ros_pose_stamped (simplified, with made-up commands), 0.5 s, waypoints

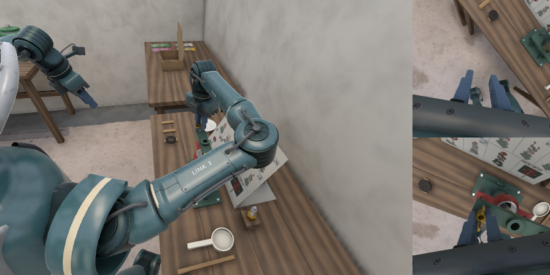R 493 -295 285, 2 0 -100, -47 -88 -1, 16. L 404 63 377, 31 -15 -94, -44 -90 0, 30. Base. Camera -79 -402 749, 74 11 -67, 19 -98 5
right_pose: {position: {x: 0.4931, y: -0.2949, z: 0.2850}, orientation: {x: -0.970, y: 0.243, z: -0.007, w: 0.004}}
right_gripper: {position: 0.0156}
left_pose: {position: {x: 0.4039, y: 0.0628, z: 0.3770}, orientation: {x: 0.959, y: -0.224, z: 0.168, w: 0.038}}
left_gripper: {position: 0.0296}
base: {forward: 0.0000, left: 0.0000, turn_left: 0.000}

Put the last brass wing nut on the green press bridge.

right_pose: {position: {x: 0.4932, y: -0.2949, z: 0.2824}, orientation: {x: -0.760, y: 0.650, z: -0.002, w: 0.006}}
right_gripper: {position: 0.0002}
left_pose: {position: {x: 0.4039, y: 0.0627, z: 0.3771}, orientation: {x: 0.959, y: -0.224, z: 0.168, w: 0.038}}
base: {forward: 0.0002, left: 0.0001, turn_left: 0.000}
